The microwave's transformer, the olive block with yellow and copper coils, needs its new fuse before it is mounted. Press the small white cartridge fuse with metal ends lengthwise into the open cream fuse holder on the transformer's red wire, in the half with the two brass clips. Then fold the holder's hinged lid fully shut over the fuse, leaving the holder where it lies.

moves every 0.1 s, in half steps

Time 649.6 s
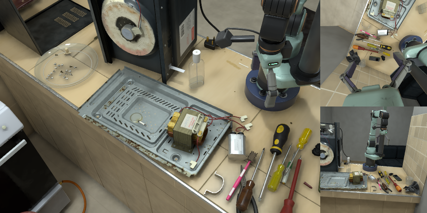C551 R542631365500600500491500600092e571574427

R500500500500500500460
R493504504500498500460
R483512511500496500460
R461528525500490500460
R439544539500484500500
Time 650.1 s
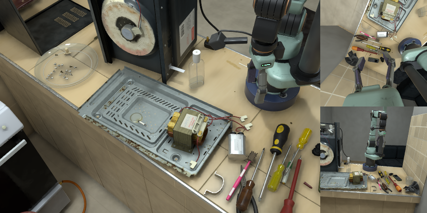C551 R538634368500600500488500599046e570574427

R414560552500478500500
R401572561500472500500
R395576566500470500500
R393578567500470500500
R391578568500472500500
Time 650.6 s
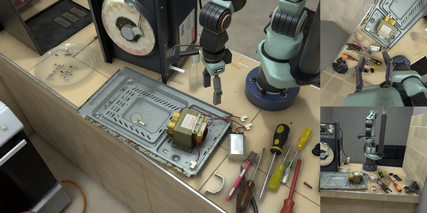C551 R517649381501600500468500595047e565575424

R390578567501472502500
R391580568501470502500
R393580567501470502500
R393582567500470500500
R394584565500470500500
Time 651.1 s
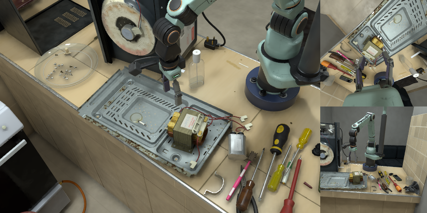C551 R493667396501600500448500585047e550581417

R396588564500470500500
R399592562499470503500
R408602557499472503500
R420612549499472503500
R440622536500472500500
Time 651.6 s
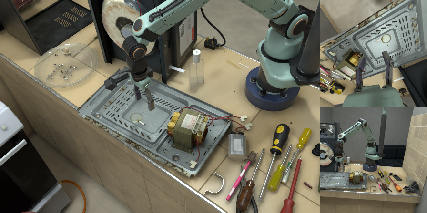C551 R473689408500600500431500572047e528596414

R462626522500472500500
R482608509500478500500
R494580501499484503500e472554481
R499548498
R501522497500496500500
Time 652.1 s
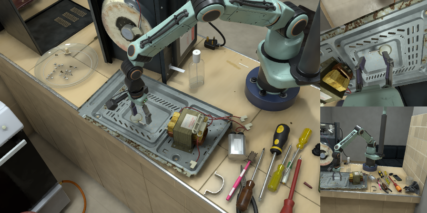C551 R470708410500600500422500562047e518611411

R501508497500498500500
hold
R500500500
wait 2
R498504501500500500493
R497510499
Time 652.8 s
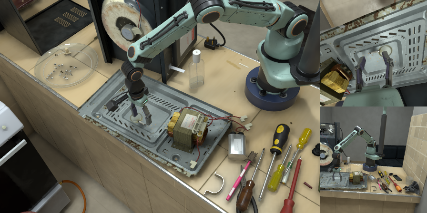C551 R470708410500600500421500561042e518611410

R496520500
R496526500500498500500
R496526502
R498520501
hold
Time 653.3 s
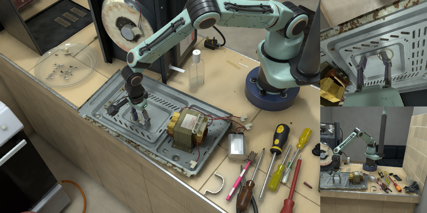C551 R469713410500600500421500561040e516615410

hold
hold
R500500500500500500482
hold
hold
hold
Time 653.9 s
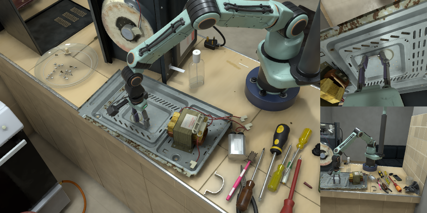C551 R469713410500600500421500561032e516615410

hold
hold
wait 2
R500488500500506500500
R500470500500516500500
R500436500500532500500
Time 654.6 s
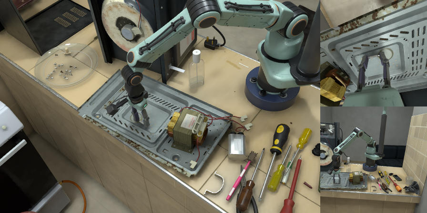C551 R469711410500600500423500563031e516614411

R504406498500546500500
R515382494500558500500
R534378487500566500500
R565396473502568499500
R593422462501570497500
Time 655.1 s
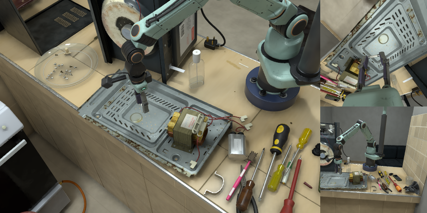C551 R474689408499600500455500589031e527597415

R617452452499570498500
R627474449500570500500
R632492446500570500500
R631502445502568499500
R624510448499566498500
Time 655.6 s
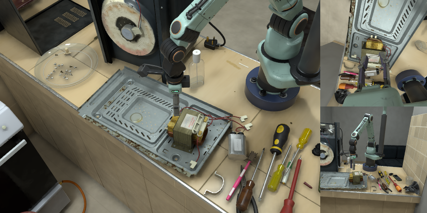C551 R501682397499600500506500600031e545584416

R612516455499560498500
R577524471499548498500
R543530482500534500500
R515524494
R504514498500508500500
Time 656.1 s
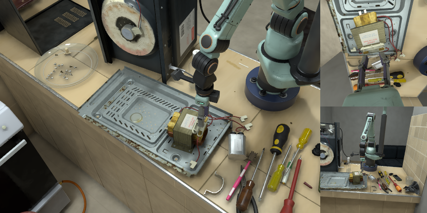C551 R516687391500600500538500592031e549582414

hold
hold
hold
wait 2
R498508501
R498516501
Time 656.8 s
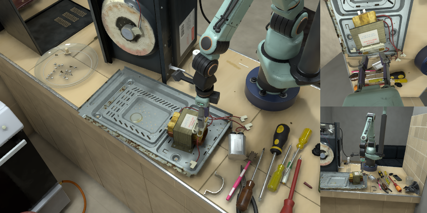C551 R516688391500600500539500592031e549583414

R498522501
R500524500
R500520500
R500518500
R498514501
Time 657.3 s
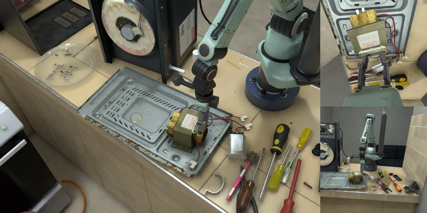C551 R516693391500600500539500592031e546585411

R496512502
R495510503e497506490
R495508503
R496504502
hold
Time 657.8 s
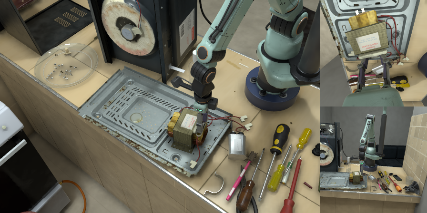C551 R515694391500600500539500592031e545586410

hold
R500500500
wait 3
R500500500500500500514
R500500500500500500506
hold
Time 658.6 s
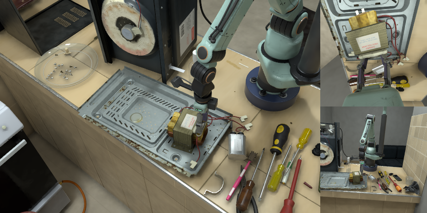C551 R515694391500600500539500592042e545586410

hold
hold
hold
hold
R502496499
R502492499
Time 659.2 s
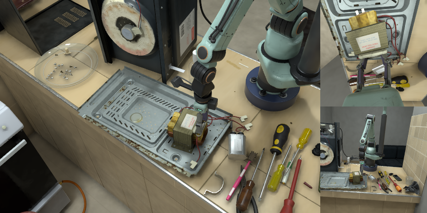C551 R515694391500600500539500592037e545586410

R502492499
R502494499
hold
hold
R500500500500498500479
hold
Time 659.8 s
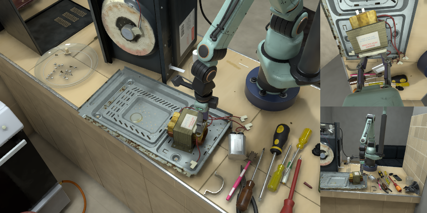C551 R516693391500600500539500592037e546585411

hold
hold
hold
hold
hold
R500504500
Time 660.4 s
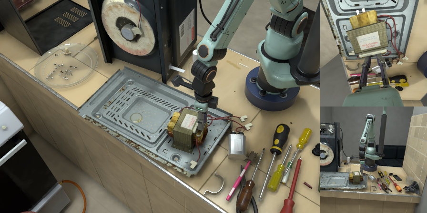C551 R515693391500600500539500592016e546585410

R500508500
R500510500
hold
hold
R500492500
R502482499
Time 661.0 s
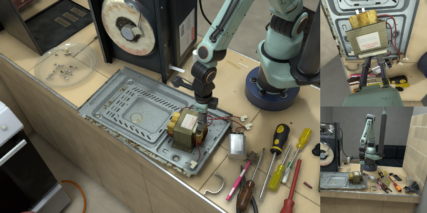C551 R515694391500600500539500592016e546586410

R500474500
R500474500
R495484503
R493494504
R493504504
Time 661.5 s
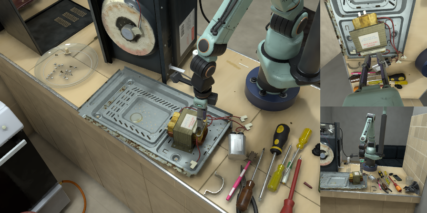C551 R515690392500600500538500592016e548584412

R496508502
R502506499
R505502497
R509502495
R509502495
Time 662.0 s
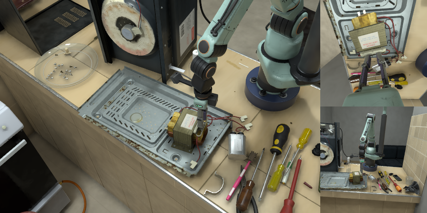C551 R515690391500600500539500592016e547584412

R504498498
R495492503
R481492508
R474496511
R480504508
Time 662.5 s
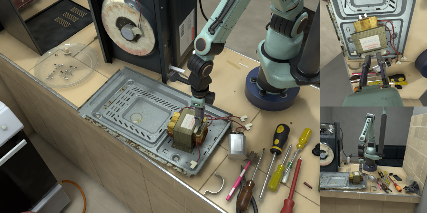C551 R513690392500600500539500592016e547584413

R488506504
R496506502
hold
hold
hold
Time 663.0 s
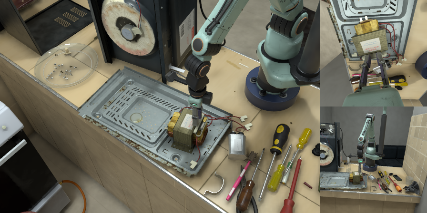C551 R512690393500600500538500592016e546584412

hold
R504502498
R505502497
R510502497
R512502496
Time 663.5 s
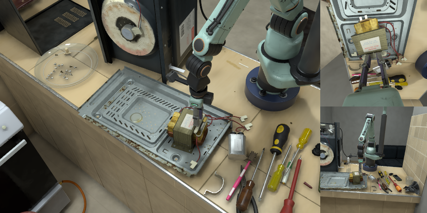C551 R513690392500600500539500592016e546584412

R513504495
R512506496
R509506495
R507506496
R507506496
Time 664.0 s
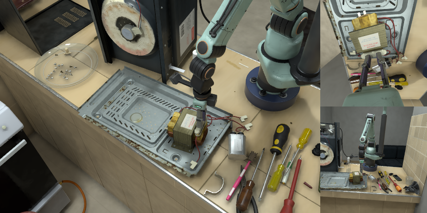C551 R515691392500600500538500592016e547584412

R505508497
R504508498
R502508499
hold
hold
hold
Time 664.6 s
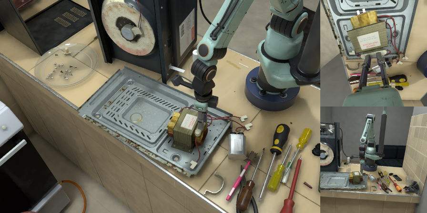C551 R515692391500600500539500592016e546585411

R501486502
R501464502
R500428500
R499402498500502500540
R500404500500502500540
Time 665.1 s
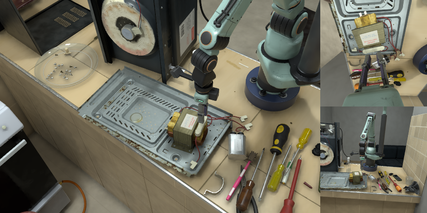C551 R515683391500600500539500592016e552581416

R500426500500500500540
R500460500502500499540
R500482500502500499536
hold
hold
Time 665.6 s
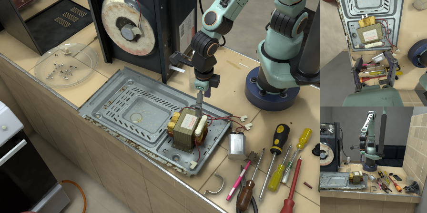C551 R515673391500600500539500592060e557578421

hold
hold
hold
hold
hold
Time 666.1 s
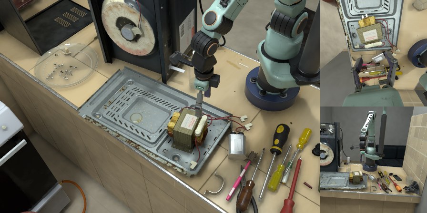C551 R515673391500600500539500592060e557578421

hold
hold
hold
hold
hold
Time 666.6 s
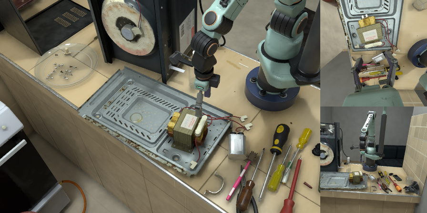C551 R515673391500600500539500592060e557578421

done
